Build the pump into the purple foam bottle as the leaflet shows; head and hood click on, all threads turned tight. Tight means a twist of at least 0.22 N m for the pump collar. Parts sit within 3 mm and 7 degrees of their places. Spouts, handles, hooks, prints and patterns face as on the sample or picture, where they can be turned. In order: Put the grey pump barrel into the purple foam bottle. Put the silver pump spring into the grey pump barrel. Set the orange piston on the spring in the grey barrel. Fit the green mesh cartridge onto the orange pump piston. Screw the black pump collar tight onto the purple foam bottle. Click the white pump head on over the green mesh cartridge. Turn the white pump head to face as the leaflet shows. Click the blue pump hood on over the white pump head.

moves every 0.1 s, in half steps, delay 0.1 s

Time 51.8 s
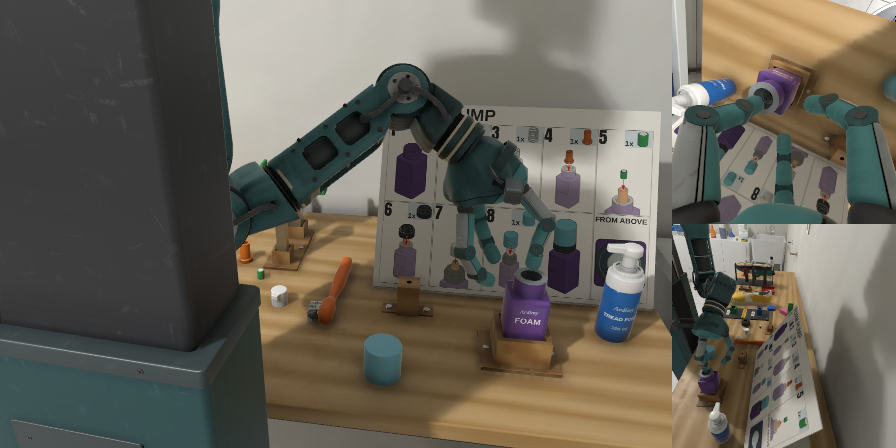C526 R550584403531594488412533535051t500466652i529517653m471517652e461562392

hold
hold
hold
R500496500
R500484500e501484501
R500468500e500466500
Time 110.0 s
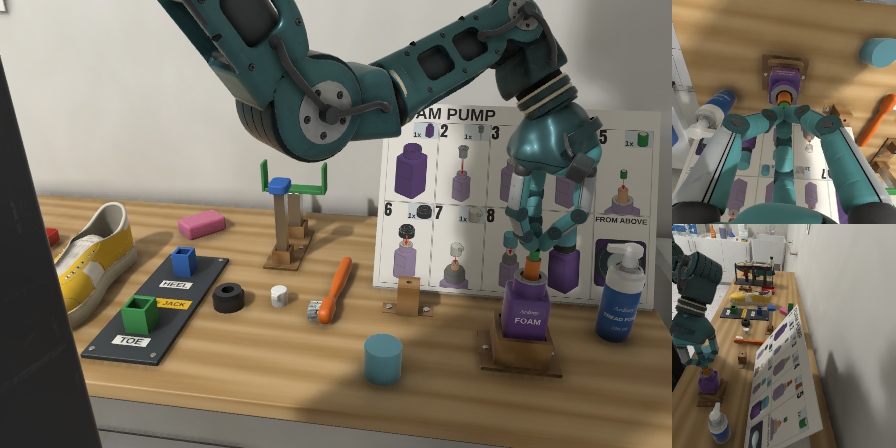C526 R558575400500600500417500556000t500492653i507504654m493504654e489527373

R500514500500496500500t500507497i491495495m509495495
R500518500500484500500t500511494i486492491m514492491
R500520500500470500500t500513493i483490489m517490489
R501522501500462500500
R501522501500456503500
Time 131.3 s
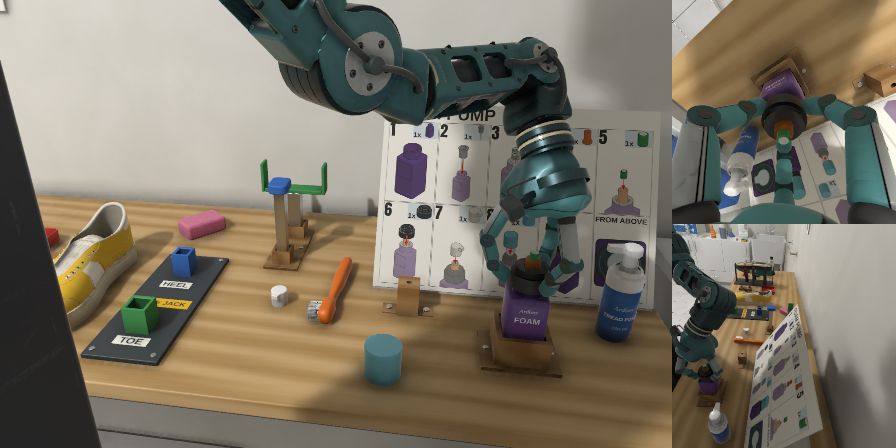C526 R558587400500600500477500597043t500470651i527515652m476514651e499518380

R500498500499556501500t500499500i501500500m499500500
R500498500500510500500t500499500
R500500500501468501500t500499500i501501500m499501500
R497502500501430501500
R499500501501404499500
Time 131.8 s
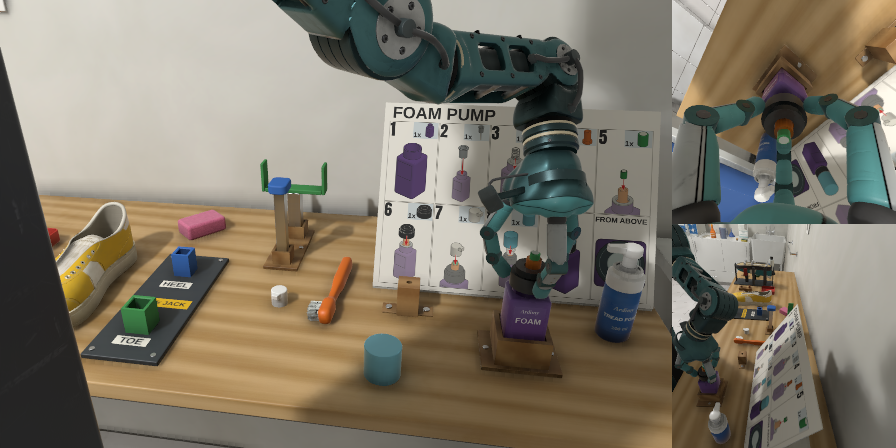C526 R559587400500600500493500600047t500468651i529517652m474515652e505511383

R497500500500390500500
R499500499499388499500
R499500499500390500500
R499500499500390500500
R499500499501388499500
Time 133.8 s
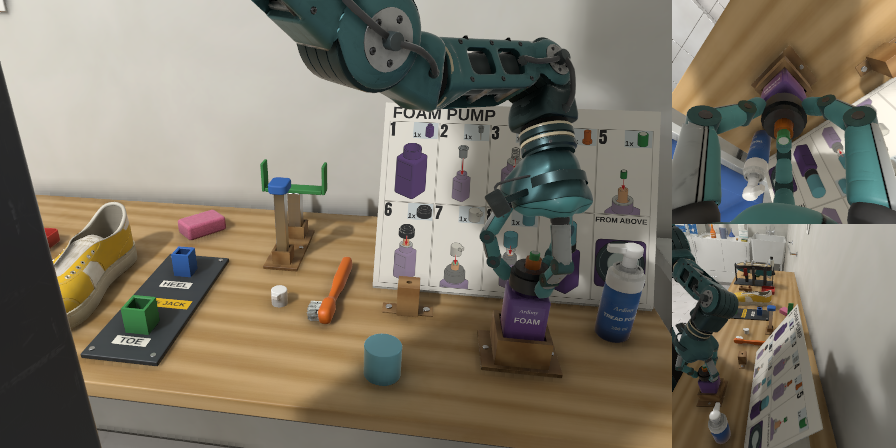C526 R558587400500600500495500600042t500470651i526515651m476514651e503514382

R500500500500510500500t500499500i501501500m499501500
R499500501501470501500t500499500i502501500m498501500
R497500500501430501500t500499500
R499500501500402500500
R497500500500392500500
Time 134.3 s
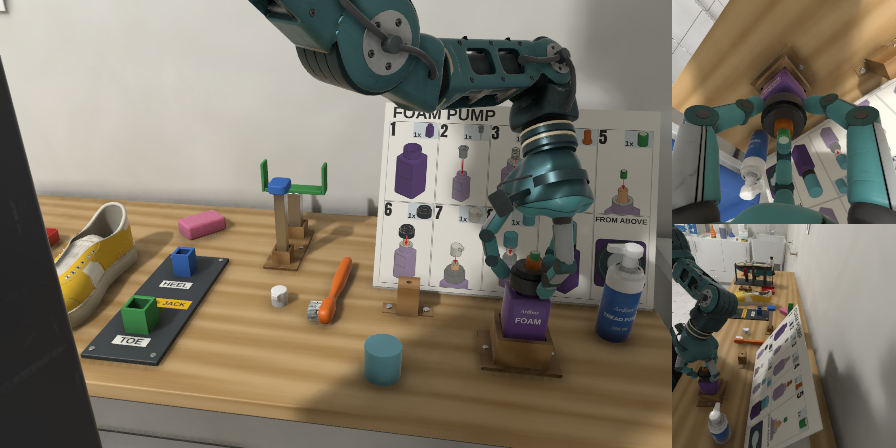C526 R558587400499600500475500597048t500467652i529517652m474515652e502514382

R499500499500390500500i499500500
R499500499501388499500
R500500497501388499500
R500500497500390500500
R500500500499394499500t500501501i501500501
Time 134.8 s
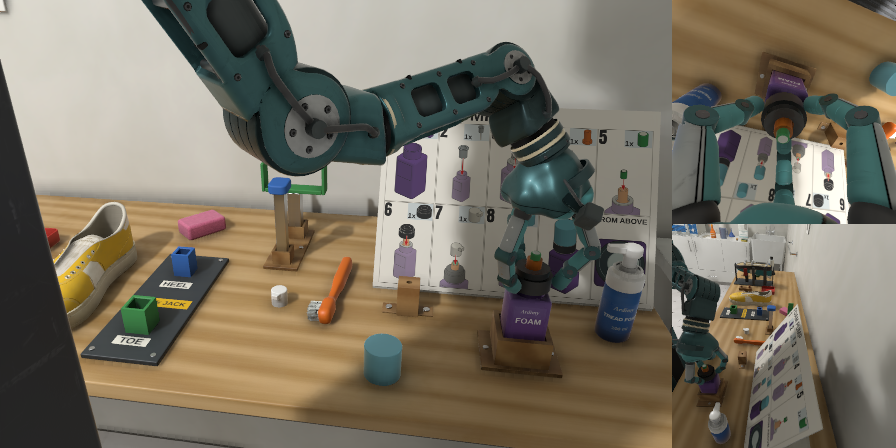C526 R558587400499600500404499529048t500467652i529517652m474515652e487529371

R501500499500414497500t500501500i497499499m502499499
R501500499501442499500t500507498i490494497m510494497
R501500499500470500500t500513496i482490493m517490494
R500500500500490500500t500514495i482489492m518490492
R500500500i483490493
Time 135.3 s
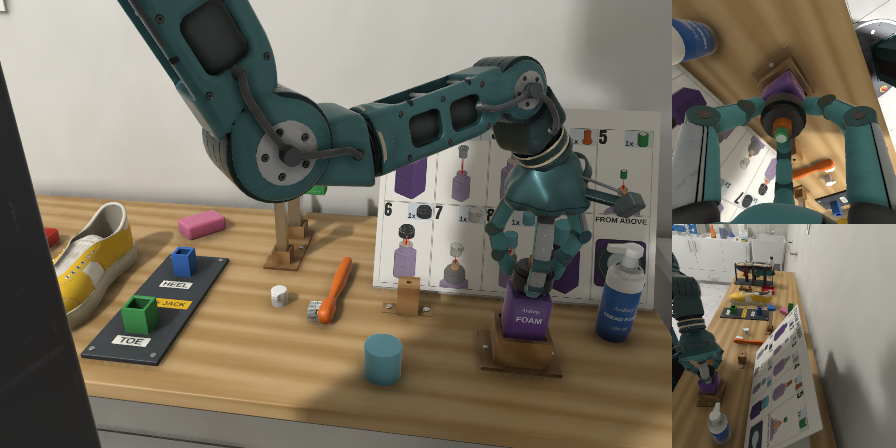C526 R558587400500600500404500473043t500469652i526515652m476514651e483533365

hold
R500500500500504500500
R500500500500520500500
R500500500500542500500
R500500500500572500500
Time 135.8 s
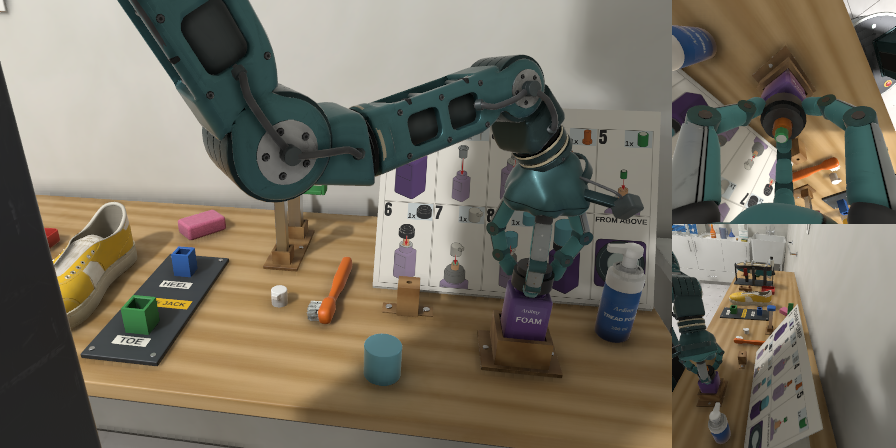C526 R558587400500600500402500483043t500469652i526515651m476514651e483532365

R500502500500596500500
R500500500500608500500
R499500501500612500500
R501500501500612500500
R501500501499610501500
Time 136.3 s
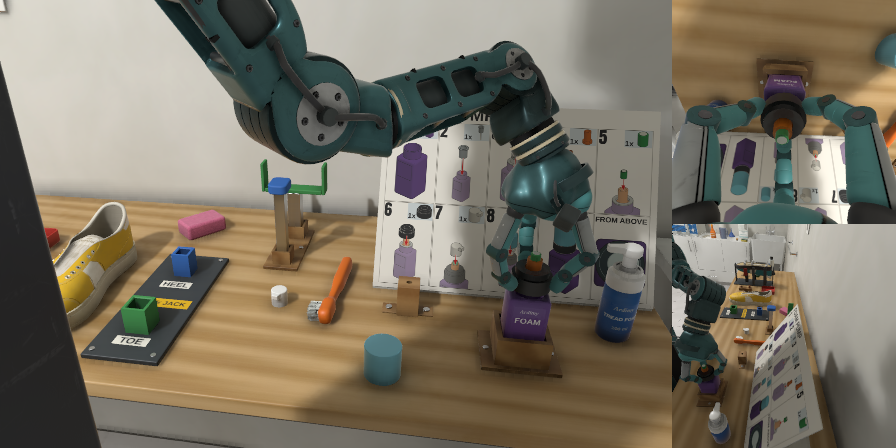C526 R558587400500600500426500567042t500469651i526515652m476514651e489527373

R501500501499610501500
R501500501500606500500t500509497i487492495m512492495
R500500500500584500500t500503499i496497499m504497499
R500498500500556500500t500499500i501500500m499500500
R500498500501512501500t500499500m499501500
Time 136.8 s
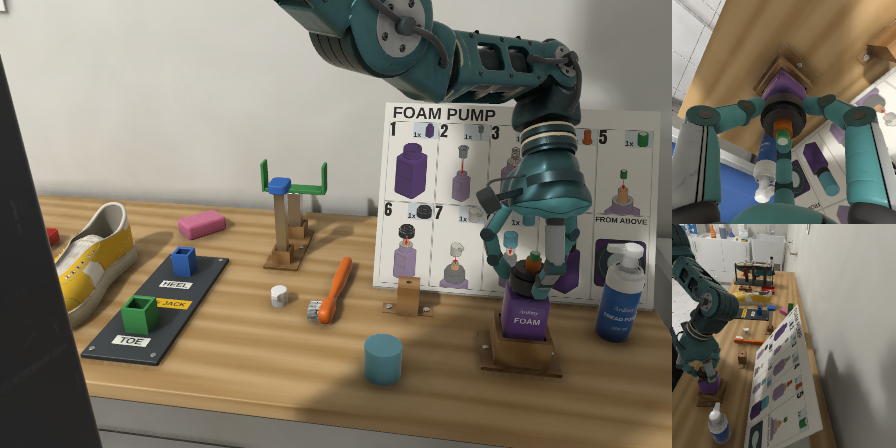C526 R558587400500600499505501600044t500468652i527516652m476514652e505511383

R500500500501470501500t500499500i501501500m499501500
R499502501500428500500t500499500
R497500500500402500500
R497500500500392500500
R499500499501390499500
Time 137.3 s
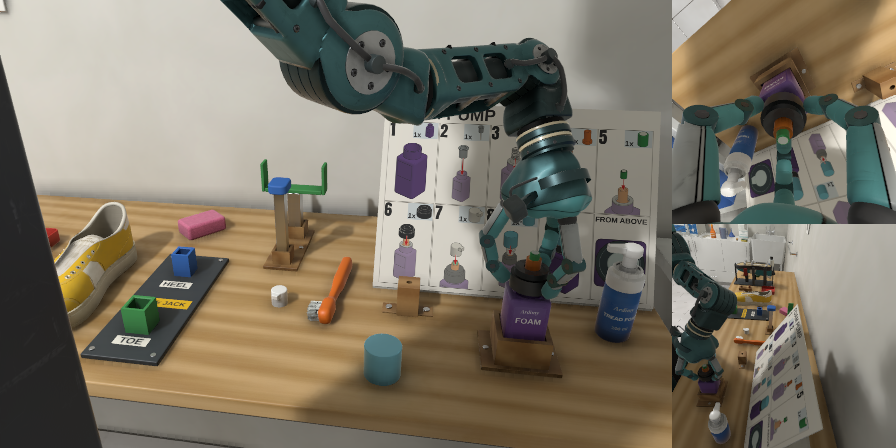C526 R558587400499600500456500590048t500466652i529517652m474515652e499518380

R499500499501388499500
R500500497500388500500t500501500
R500500497500388500500
R499500499501394499500t500501501i498499501m500500501
R501500499500416497500t500499500i500500501
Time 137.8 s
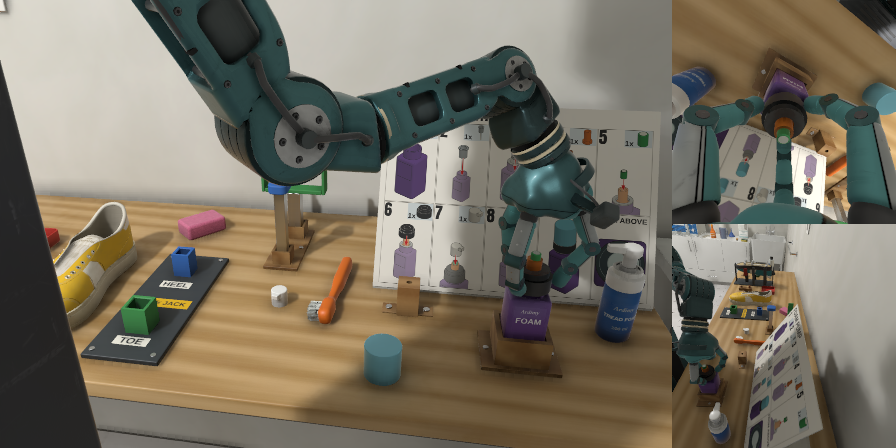C526 R558587400499600500400499509048t500467652i529517652m474515652e485531369

R501500499500446497500t500505499i492495498m507496498
R500500500500488500500t500512496i484491493m515491493
R500502500500530500500t500516495i480488491m520489491
R500500500500570500500
R500500500499598501500
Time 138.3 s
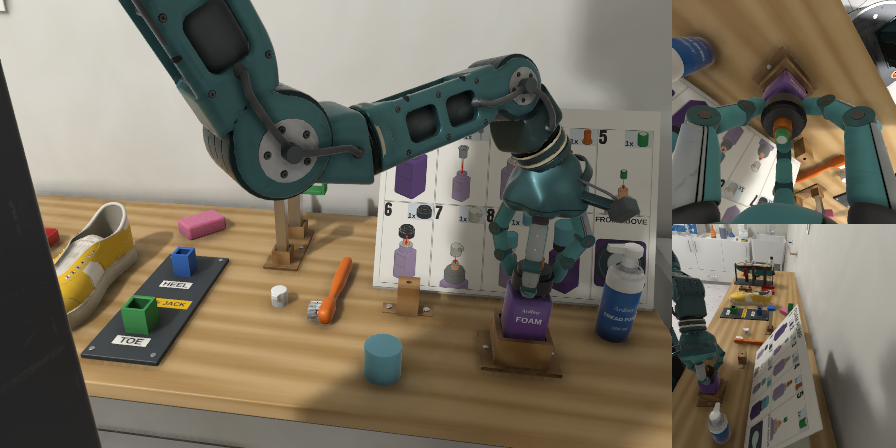C526 R558588400500600500400500494042t500469652i526515652m477514652e483532365

R500500500499610501500
R500500503500612500500
R500500503500612500500
R501500501500612500500
R500500500500610500500
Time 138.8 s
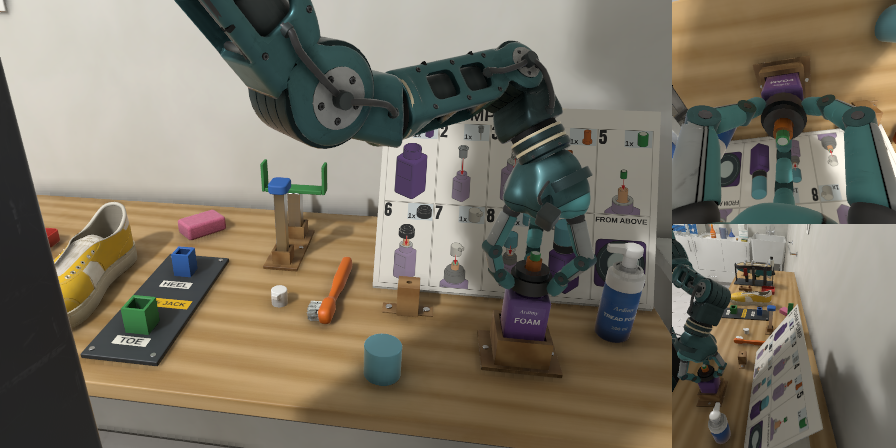C526 R558588400500600500441500581042t500469652i526515652m477514652e492525376

R500500500500606500500t500511496i486492494m514492494
R500498500499584501500t500504499i495497498m505497498
R500498500500554503500t500499500i501500500m499500500
R500498500501512501500t500499500i501501500
R497500500503470500500t500498500i502501500m498501500
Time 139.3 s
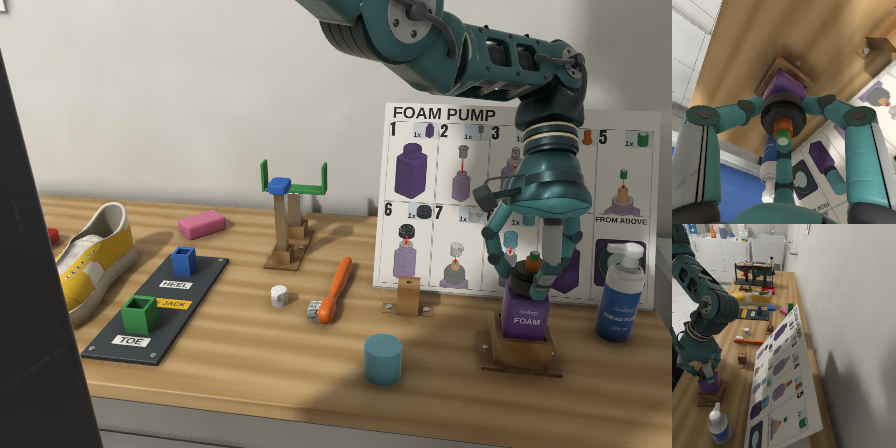C526 R558588400500600500509501600045t500468652i527516652m476514652e507508384

R497500500501430499500
R497500500500402500500t500499500
R500500500500392500500
R500500500500390500500m499501500
R499500499499390499500i501500500m496502500
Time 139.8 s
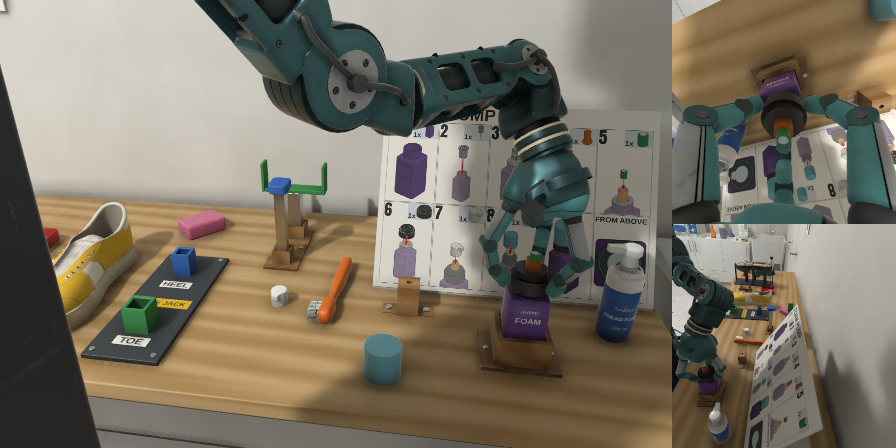C526 R558587400499600500438499579048t500466652i529517652m474515652e495522378

R500502497499390499500
R500502497501388499500
R499500499501392499500t500501500i498499500m502499500
R500498497501416499500t500504500i496498500m503498500
R501500499500446500500m504498500
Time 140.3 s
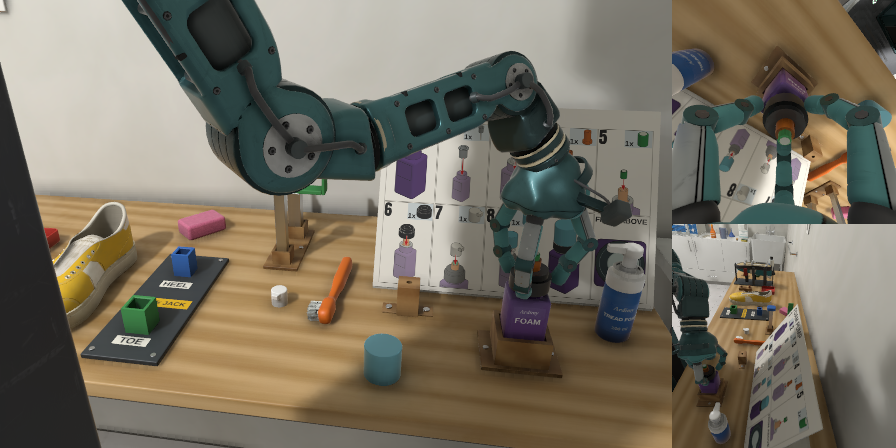C526 R558588400500600500400500492050t500466652i529517652m471516652e484532367

R500502500500486500500i501500500m503498500
R500502500500524500500i496498499m503498499
R499502501500564500500t500507498i488493496m511494496
R500502500499596501500t500512495i480489492m517490492
R501500501500610500500t500514495i481489492m518490492
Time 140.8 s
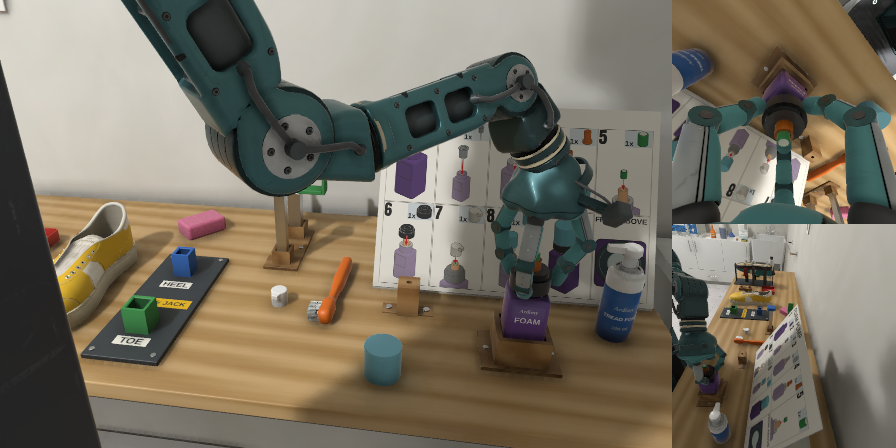C526 R558588400500600500400500508043t500470652i526515652m475514652e483532366

R501500501499612499500
R501500501499612499500
R501500501499608501500
R499500499499586501500i480488491m513493494
R500498500499558501500
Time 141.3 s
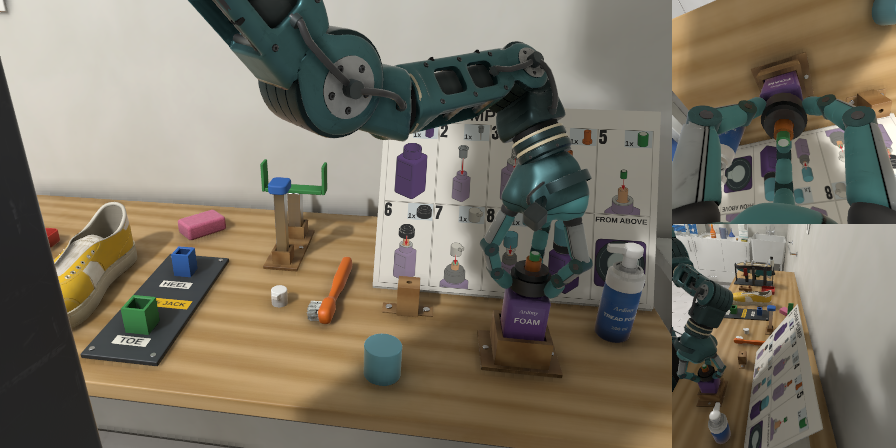C526 R558588400500600500450500587042t500470652i527515652m477513651e494523377

R500498500500536500500
R500498500500524500500
R500498500500514500500
hold
hold
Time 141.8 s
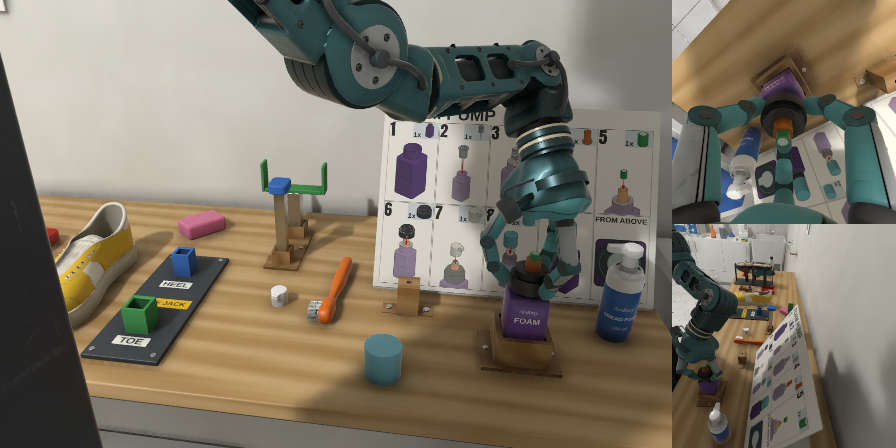C526 R558588400500600500472500596043t500469652i527515652m477513651e500517381

R497500497500504500500i482488492m513493495
Rt500511496i486491494m510494496
Rt500504499i495497499m504498499
Rt500499500i501500500m499500500
Rt500499500
R499500499t500498500i501501500m499501500
Rt500498500i502501500m498501500
Rt500497500i502501500m498501500
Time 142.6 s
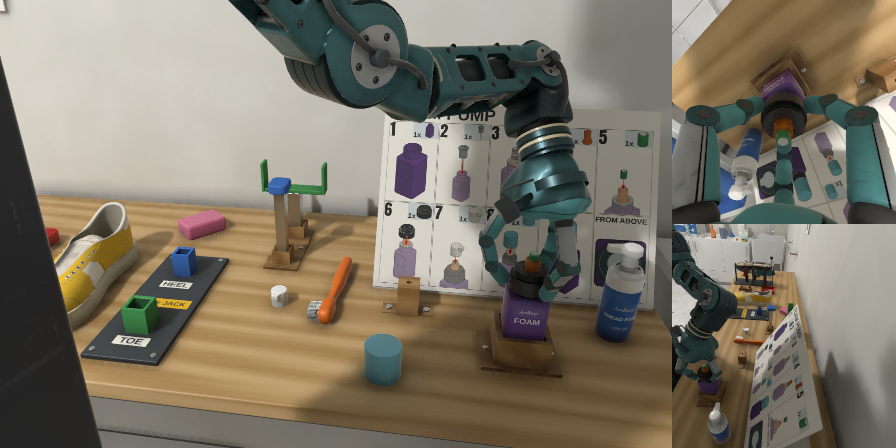C526 R558588400500600500473500596047t500467652i529516652m475515651e500517381

hold
Rt500499500
Rm499501500
Rm497502501
Ri501500500
Rm497502501
hold
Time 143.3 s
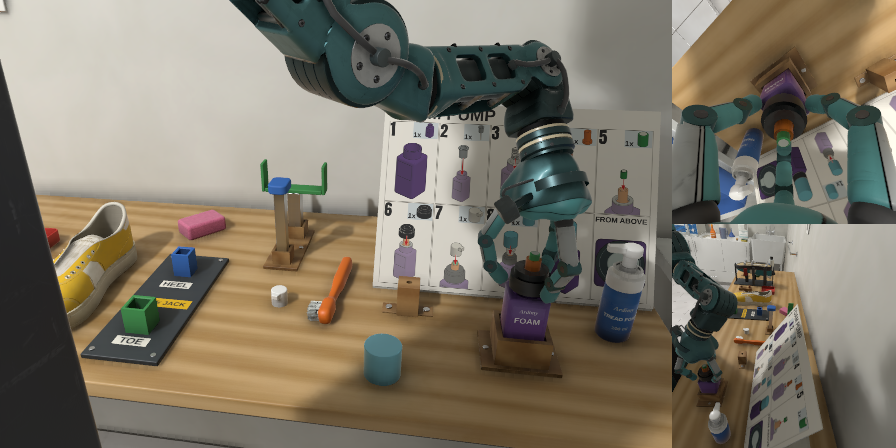C526 R558588400500600500473500596054t500464652i531518652m470517652e500517381

hold
R500486500500498500500
R500472500500496500500
R500454500500492500500
R497440500500490500500t500503500i498499500m502499500
R490446501500486500500t500505500i496498500m504498500
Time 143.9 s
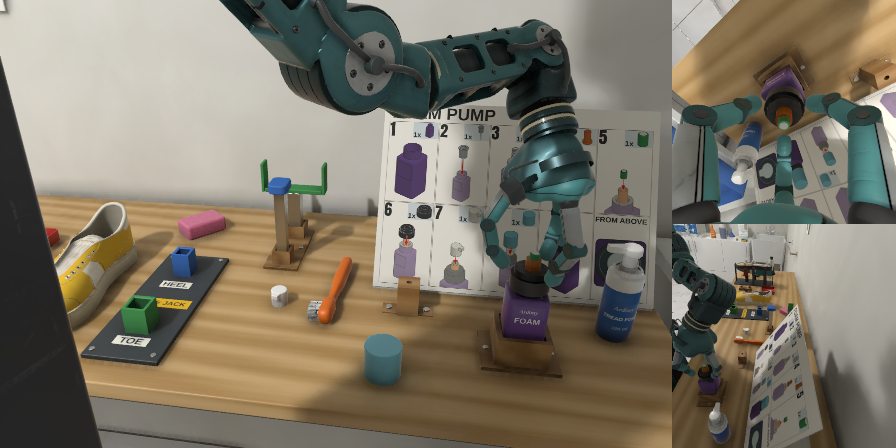C526 R558581400500600500470500595055t500464652i531518652m469518652e499518380

R479462501500482500500
R457482504499472501500t500505500i496498500m504498500
R436496508499460501500t500502499i498499499
R423508509500450500500t500509497i489494496m511494496
R419512513500446500500t500501500i498499500m502499500
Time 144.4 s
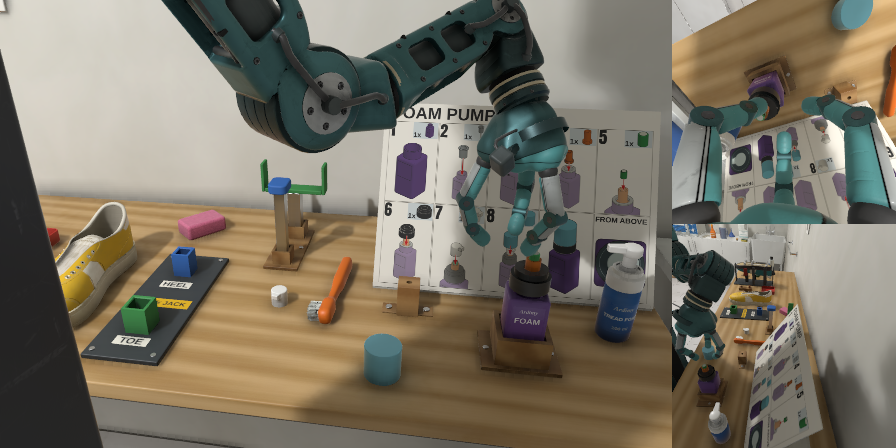C526 R548574401500600500446500584043t500471652i526515652m474515652e489526377

R422516516500444500500t500508498i490494497m510494496
R427520519500444500500t500497502i503502502m496502502
R430524519501442501500
R433524522501444501500
R434524523500444500500
